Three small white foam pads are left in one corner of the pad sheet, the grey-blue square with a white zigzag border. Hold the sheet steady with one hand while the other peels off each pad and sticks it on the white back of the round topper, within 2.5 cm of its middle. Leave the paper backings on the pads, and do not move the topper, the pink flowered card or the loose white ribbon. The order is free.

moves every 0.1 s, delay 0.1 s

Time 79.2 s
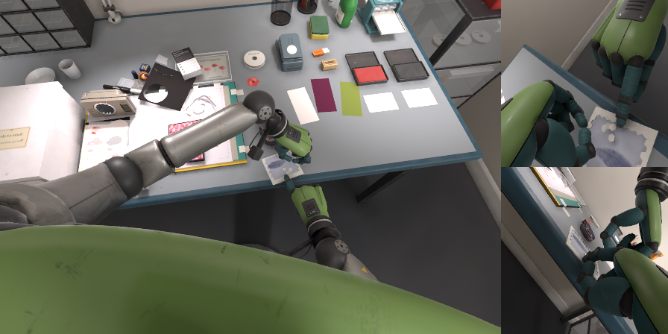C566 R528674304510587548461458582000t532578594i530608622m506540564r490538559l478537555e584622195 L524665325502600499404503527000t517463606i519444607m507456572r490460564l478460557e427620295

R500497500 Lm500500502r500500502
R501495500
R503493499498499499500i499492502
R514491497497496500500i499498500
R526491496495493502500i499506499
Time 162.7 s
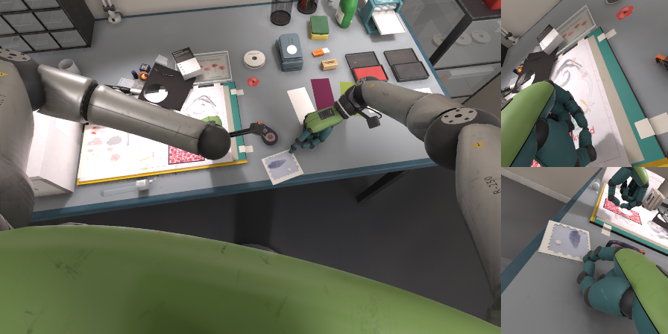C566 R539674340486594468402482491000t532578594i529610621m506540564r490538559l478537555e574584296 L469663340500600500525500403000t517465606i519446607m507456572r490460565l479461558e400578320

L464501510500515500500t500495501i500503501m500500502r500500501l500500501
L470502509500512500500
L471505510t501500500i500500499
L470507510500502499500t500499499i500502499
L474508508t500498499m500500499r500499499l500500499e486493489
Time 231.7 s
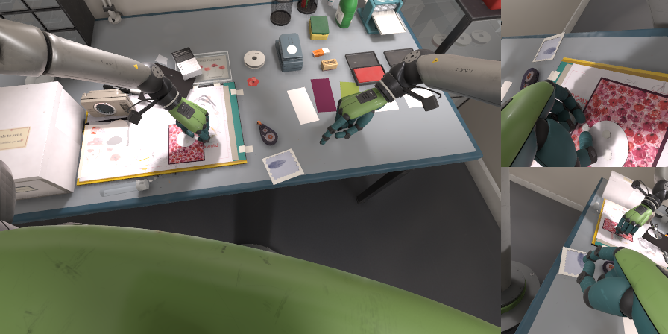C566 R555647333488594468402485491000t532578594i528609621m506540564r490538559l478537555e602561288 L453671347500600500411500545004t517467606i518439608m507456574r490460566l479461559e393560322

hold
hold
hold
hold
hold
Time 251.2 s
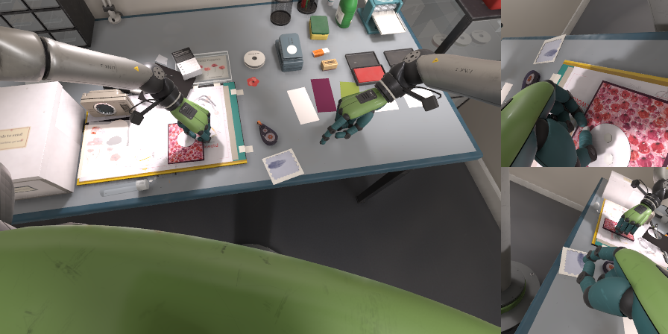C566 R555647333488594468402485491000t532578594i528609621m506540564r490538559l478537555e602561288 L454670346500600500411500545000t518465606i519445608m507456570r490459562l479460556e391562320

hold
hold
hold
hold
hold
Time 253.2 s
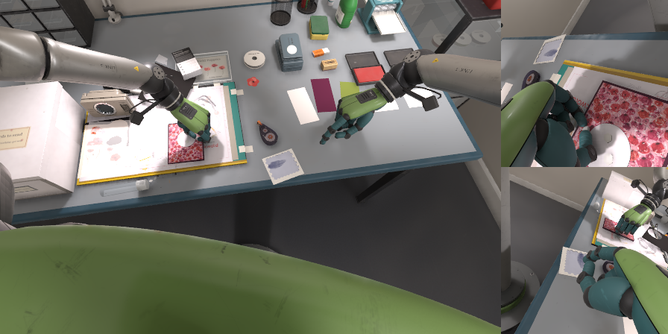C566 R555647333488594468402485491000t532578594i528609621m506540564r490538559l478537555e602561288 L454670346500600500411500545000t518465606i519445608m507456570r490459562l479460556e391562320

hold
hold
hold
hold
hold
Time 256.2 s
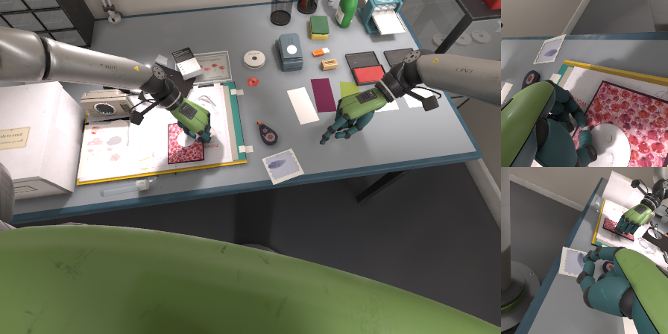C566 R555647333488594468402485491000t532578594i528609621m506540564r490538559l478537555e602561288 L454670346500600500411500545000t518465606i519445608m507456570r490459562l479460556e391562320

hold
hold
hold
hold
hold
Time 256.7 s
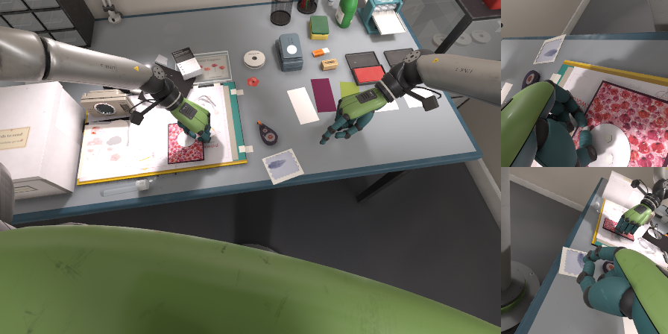C566 R555647333488594468402485491000t532578594i528609621m506540564r490538559l478537555e602561288 L454670346500600500411500545000t518465606i519445608m507456570r490459562l479460556e391562320

hold
hold
hold
hold
hold
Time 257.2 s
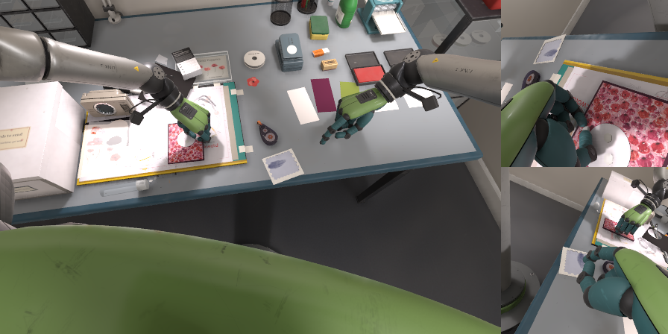C566 R555647333488594468402485491000t532578594i528609621m506540564r490538559l478537555e602561288 L454670346500600500411500545000t518465606i519445608m507456570r490459562l479460556e391562320

hold
hold
hold
hold
hold
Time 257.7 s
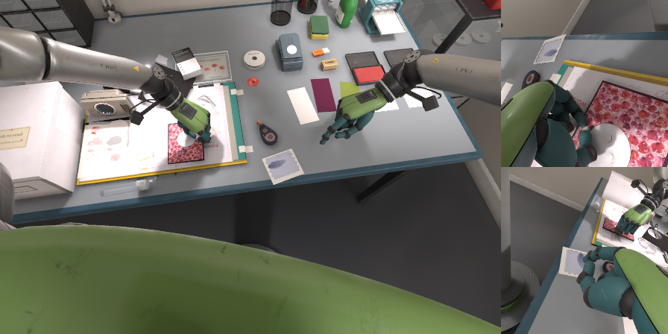C566 R555647333488594468402485491000t532578594i528609621m506540564r490538559l478537555e602561288 L454670346500600500411500545000t518465606i519445608m507456570r490459562l479460556e391562320

hold
hold
R490501498502503500500
R479502496503507499500
R468503494505511498500
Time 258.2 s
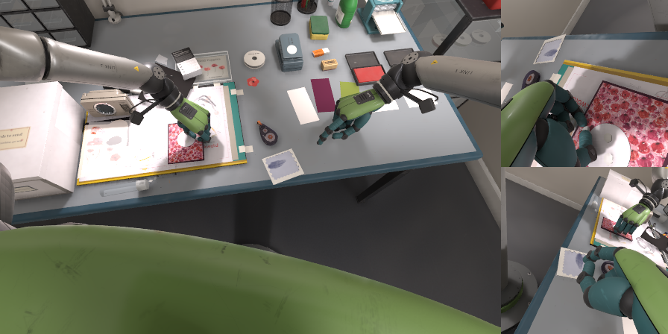C567 R560648333488595470401485493000t532578594i528609621m506540564r490538559l478537555e611560289 L462670346500600500410500544000t518465606i519445608m507456570r490459562l479460556e399562320

R461505492507514498500
R456505491507515498500i500501500
R455505491507516498500
R454505491508516498500
R455505491508515497500
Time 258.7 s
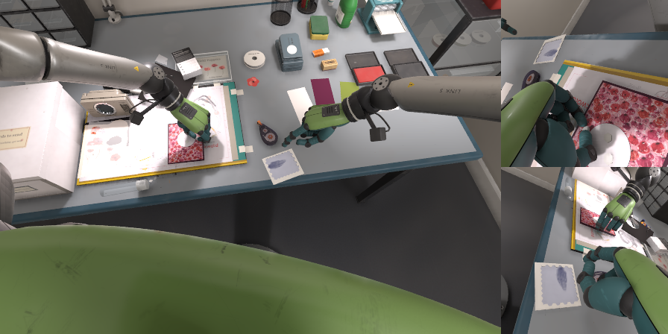C566 R530651329486598485402489519000t532578594i528610621m506540564r490538559l478537555e606556286 L454670346500600500411500545000t518465606i519445608m507456570r490459562l479460556e391562320

R454505490508515498500
R454505491508515498500
R454505491508516498500
R454505491508516498500e443484529
R457505492508515498500e449497521
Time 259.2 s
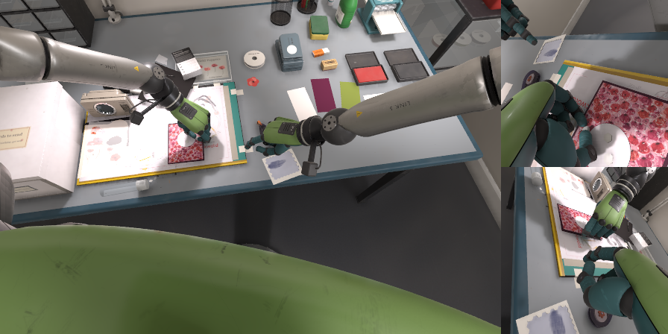C566 R504653324489599503411489545000t532578594i528610621m506540564r490538559l478537555e588545299 L454670346500600500411500545000t518465606i519445608m507456570r490459562l479460556e391562320

R461505493508515497500e456508515
R466505494507514497500e466516510
R471506495506512498500e475522506
R466510499504507499500e479532503
R459515502e482540500
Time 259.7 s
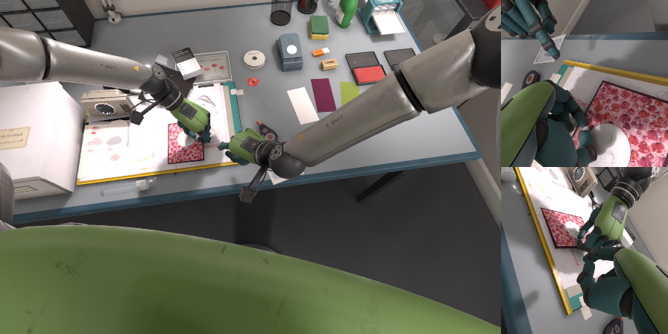C566 R486657322496599517425486564000t532578594i528610621m506540564r490538559l478537555e566550307 L454670347500600500411500545000t518465606i519445608m507456570r490459562l479460556e391562320

R462516504500500500500e486541497
R472514505e491535495
R481510505e494526495
R488507503e496517496
R494503501e498508498
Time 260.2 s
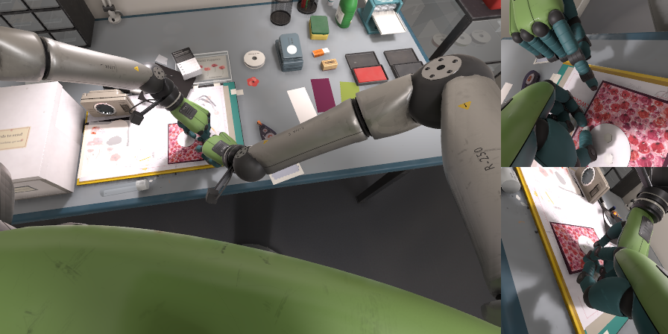C566 R469664324497599517425486564000t532578594i528610621m506540564r490538559l478537555e559568305 L454670346500600500411500545000t518465606i519445608m507456570r490459562l479460556e391562320

R498501500
hold
hold
hold
hold
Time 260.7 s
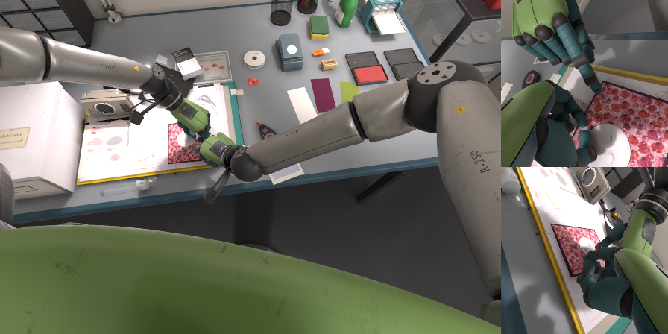C566 R469664324496598517425486564000t532578594i528610621m506540564r490538559l478537555e558570305 L454670347500600500411500545000t518465606i519445608m507456570r490459562l479460556e391562320

hold
hold
hold
hold
hold
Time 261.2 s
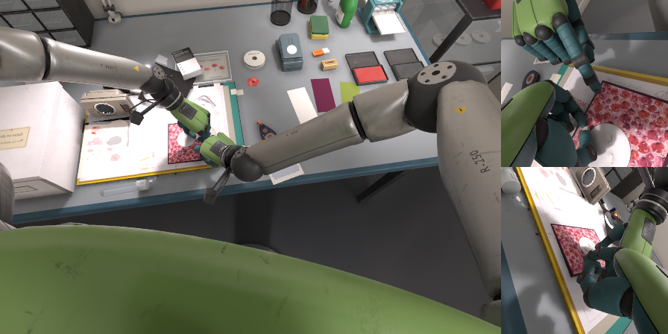C566 R469664324496598517425486564000t532578594i528610621m506540564r490538559l478537555e559570305 L454670346500600500411500545000t518465606i519445608m507456570r490459562l479460556e391562320

hold
hold
hold
hold
hold
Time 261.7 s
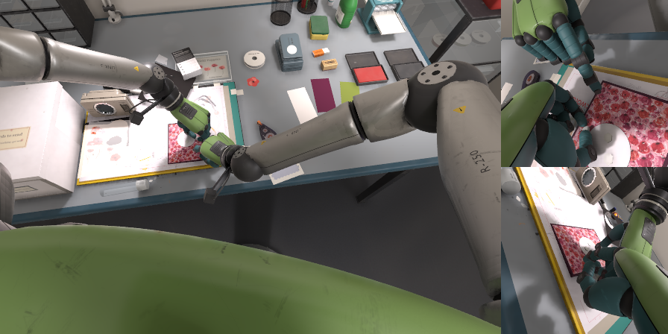C566 R469664324496598517425486564000t532578594i528610621m506540564r490538559l478537555e559570305 L454670346500600500411500545000t518465606i519445608m507456570r490459562l479460556e391562320

hold
hold
hold
hold
hold
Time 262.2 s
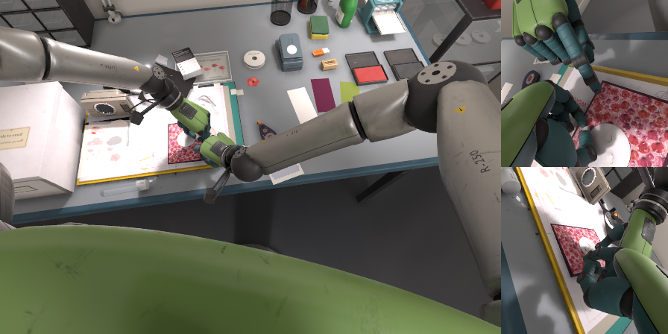C566 R469664324496598517425486564000t532578594i528610621m506540564r490538559l478537555e559570305 L454670346500600500411500545000t518465606i519445608m507456570r490459562l479460556e391562320

hold
hold
hold
R500501500
R500503500e502506498
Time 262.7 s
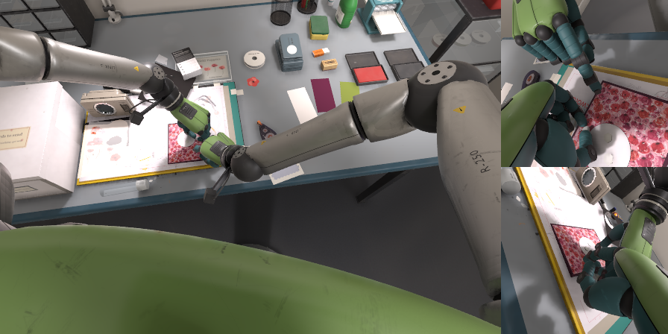C566 R469664324496598517425486564000t532578594i528610621m506540564r490538559l478537555e559570305 L454670346500600500411500545000t518465606i519445608m507456570r490459562l479460556e391562320

R500504500e504510497
R500505500e504511496
R501505500e504511496
R501504500e505510496
R500504500e504510496
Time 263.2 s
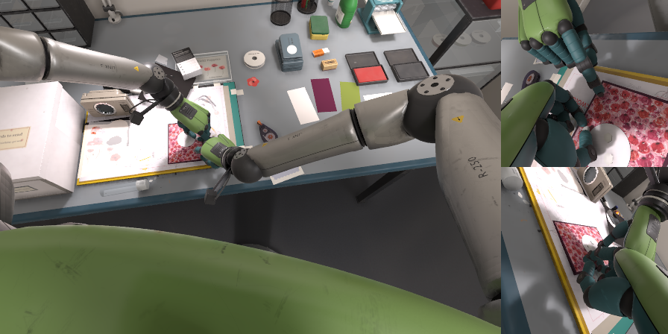C566 R469667324496598517425486564000t532578594i528610621m506540564r490538559l478537555e560575303 L454670346500600500411500545000t518465606i519445608m507456570r490459562l479460556e391562320

R500503500e504510496
R500503500e504509496
R500502500500501500500e504509496
R500502500e504509496
R500503500e504509496
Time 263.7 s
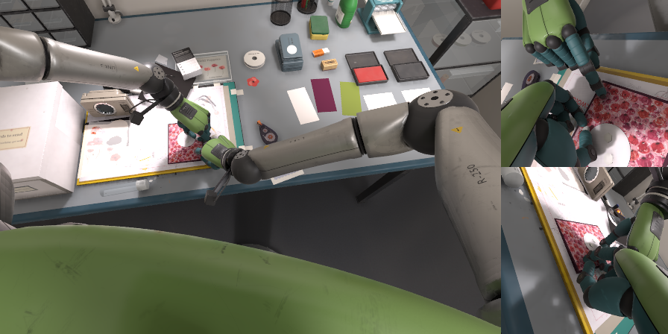C566 R468668324496598517425486565000t532578594i528610621m506540564r490538559l478537555e562580301 L454670346500600500411500545000t518465606i519445608m507456570r490459562l479460556e391562320

Re504508496
R500502500e504508495
R501503500e504509495
R501503500e504509495
R500503499e503509495
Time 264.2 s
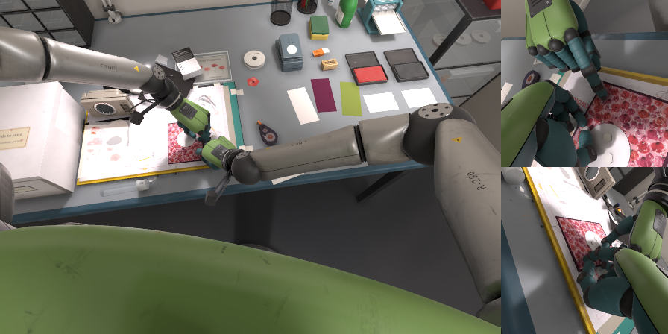C566 R469669325496598517425486565000t532578594i528610621m506540564r490538559l478537555e564584299 L454670347500600500411500545000t518465606i519445607m507456570r490459562l479460556e391562320

R500502500e503508495 Lt500499500i500501500
R500502500e503508495
R500502500e502507496 Lt500496501i501503501m499500505r500501504l500501504
Re501503498
Ri501499500 Lt500496500i500502500
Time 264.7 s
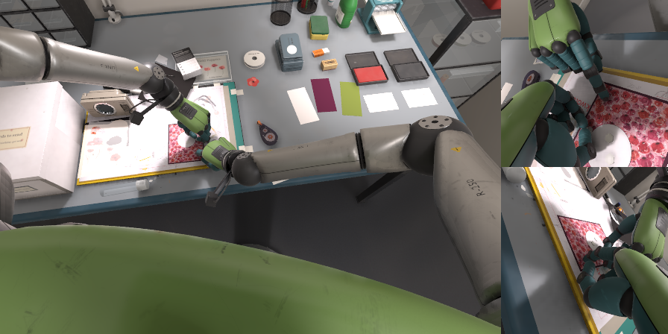C566 R468670324496598517425486565000t532578594i528611621m506540564r490538559l478537555e566589296 L454670347500600500411500545000t518462606i519448608m506457573r491460564l479461558e391562320

R500500500 Lt500496500
Lt500499499i500503499m500500499r499500499l500500499
Lt500499499m500500497r499499498l500500498
Ri500499501 Li500503498r500500498l500500498
Lm500500497r500499498l500499498
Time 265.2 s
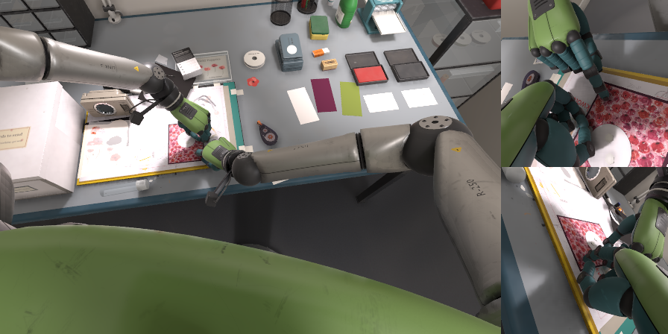C566 R468670324496598517425486565000t532578594i529610621m506540564r490538559l478537555e566589296 L454670346500600500411500545000t517461607i519449608m506457572r490460564l479461559e391562320

Lr500500498l500499498
hold
Lr500500499
hold
Lm500500499
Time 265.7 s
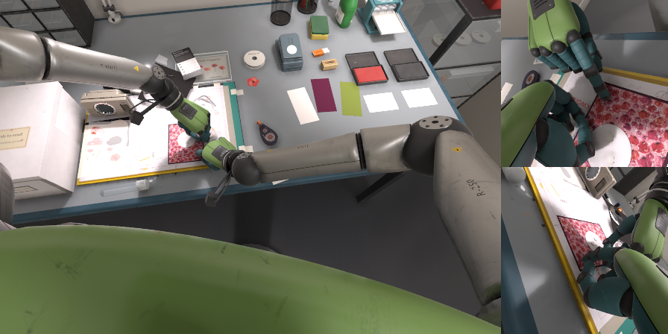C566 R468670324496598517425485565000t532578594i529610622m506540564r490538559l478537555e566589296 L454670347500600500411500545000t517461606i519449608m506457570r490459562l478460556e391562320

Ri500499500
hold
Lt500499499i500501499m500500501
Lt500502500i499496500m500500502r500500502l501500501
Lt500506500i499491500m500501503l500500502
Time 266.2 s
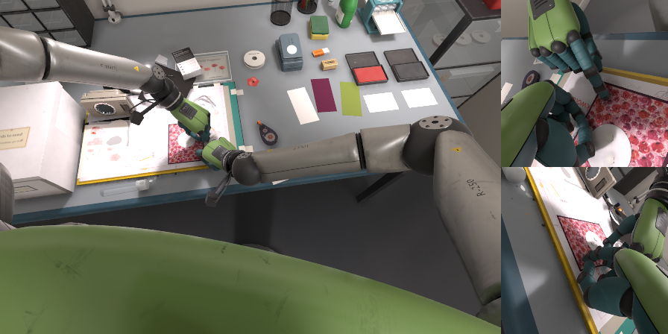C566 R468670324496598517425486565000t532578594i529610621m506540564r490538559l478537555e566589296 L454670346500600500411500545000t517461606i519449608m506457570r490459562l478460556e391562320

Lt500506500i499491500m500500503r500500502
Lr500500502l500500502
Lm500499502r500500502
Ll501501501
hold
